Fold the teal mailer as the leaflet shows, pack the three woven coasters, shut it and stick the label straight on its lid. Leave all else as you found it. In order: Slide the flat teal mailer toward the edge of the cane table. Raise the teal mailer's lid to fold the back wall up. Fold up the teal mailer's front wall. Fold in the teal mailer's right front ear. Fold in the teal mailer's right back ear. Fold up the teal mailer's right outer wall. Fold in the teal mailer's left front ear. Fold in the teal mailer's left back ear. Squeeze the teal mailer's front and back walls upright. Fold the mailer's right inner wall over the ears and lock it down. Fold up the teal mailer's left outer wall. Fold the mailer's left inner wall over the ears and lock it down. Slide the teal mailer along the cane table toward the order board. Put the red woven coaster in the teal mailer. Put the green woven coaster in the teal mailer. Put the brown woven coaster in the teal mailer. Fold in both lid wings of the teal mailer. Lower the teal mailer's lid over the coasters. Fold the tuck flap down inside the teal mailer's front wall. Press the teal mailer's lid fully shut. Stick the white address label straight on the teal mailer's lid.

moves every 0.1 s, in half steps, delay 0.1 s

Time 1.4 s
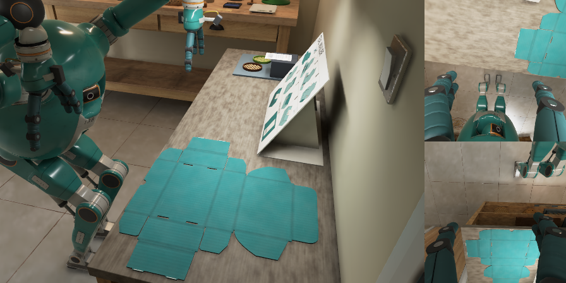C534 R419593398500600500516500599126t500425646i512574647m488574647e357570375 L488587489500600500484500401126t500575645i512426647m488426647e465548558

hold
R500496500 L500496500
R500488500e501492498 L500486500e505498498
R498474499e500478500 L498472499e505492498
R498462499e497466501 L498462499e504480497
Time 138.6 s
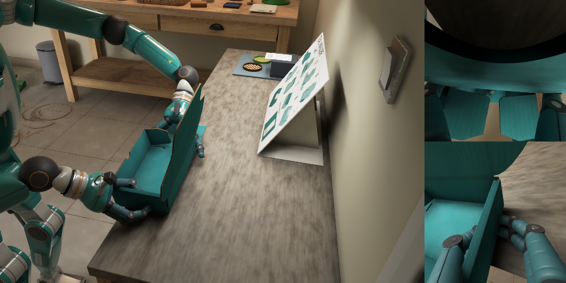C534 R464640387580556521505528404005t500488643i512511645m488509643e352618339 L476636436486563424598497480126t500585640i512417641m488416641e425577520

hold
R499546486498498492500e464530529 Lm500504502
R499542486497498496500e469526524
R499538486499496497500e479512505 Lm500504502
R497532485500496500500 Li500501501
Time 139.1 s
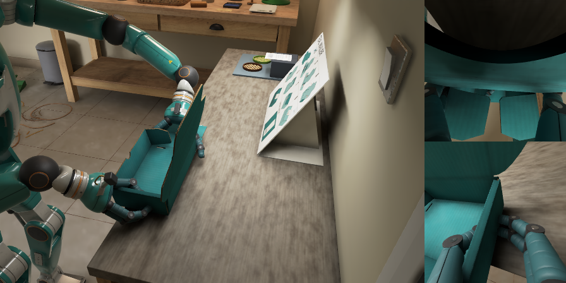C534 R464640387579558521504529404005t500488643i512511645m488509643e352620342 L476636436486563424598498480126t500584640i512417641m488418642e425577520

R497528485500496500500
R496522486500496500500
R496518486502496501500 Lm500501500
R497514489503496504500 Lm500499499
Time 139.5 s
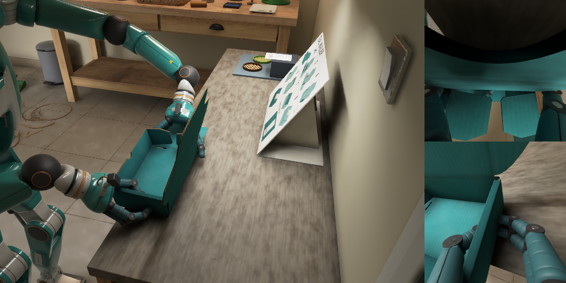C534 R464640387576561522503530405005t500487643i512511645m488508643e353619341 L476636436486563424598498480126t500584640i512417641m488420643e425577520

R497510489503498506500 L501502498m500497499
R498506492503498506500 Lm500497499
R497502496503496506500
R496500498503496506500
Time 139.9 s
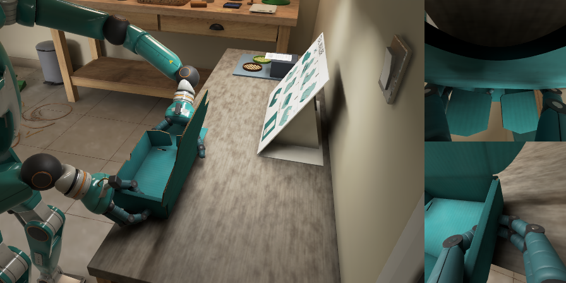C534 R464640385573564523502532405005t500487643i512511645m488509643e355617339 L477636436486563424598498480126t500583640i512418642m488417642e425577520

R498496499505498507500
R498494499504500509500 Li500500499
R498496499502498508500t500517492i500489496m500490496
R498500499503498504500t500515494i500491497m500491497
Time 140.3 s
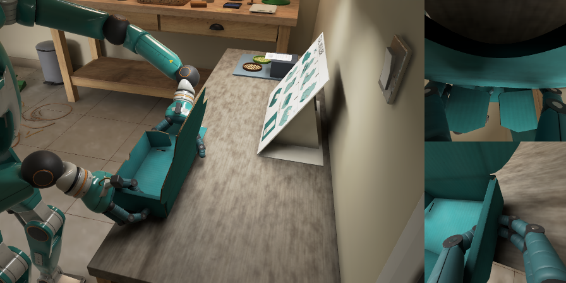C534 R464639385569568525500534406005t500487643i512510644m488509644e357615338 L477636436486563424598497480126t500583640i512418642m488417642e425577520

Rt500515493 Li500499500
hold
hold
hold
hold
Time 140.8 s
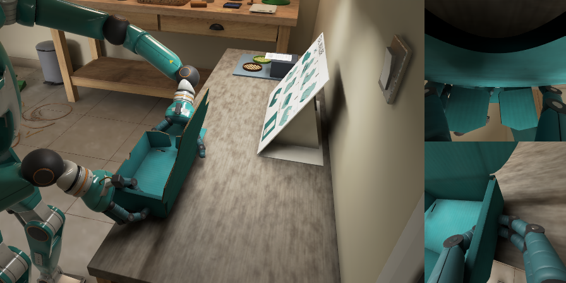C534 R464639385568569526500535406006t500487644i512511645m488510644e357615338 L477636436486563423598498480126t500584640i512417641m488417642e425577520

hold
R499506502
R499508502
hold
hold
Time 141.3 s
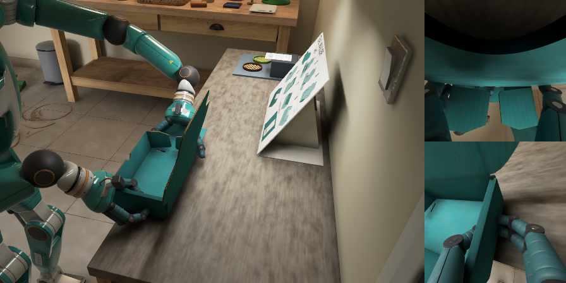C534 R464639385568569526500535406006t500487644i512511645m488509644e357615338 L477636436486563424598498480126t500584640i512417641m488417642e425577520

hold
R498504499
R498510499
R500514500
R500516500
R499522502499500497500t500518491i500490496m500489495
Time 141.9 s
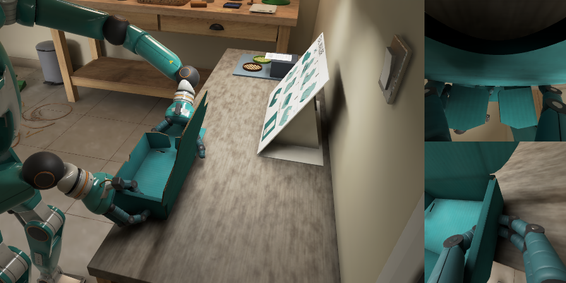C534 R464640385569568526501535406006t500487644i512511645m488509644e357615338 L477636436486563424598498480126t500584640i512417641m488417642e425577520

R497528501497500494500t500521489i500488495m500487494
R498534499496500491500t500523487i500487494m500486494
R498538499497500489500i500485493m500487495
R500542500495500488500
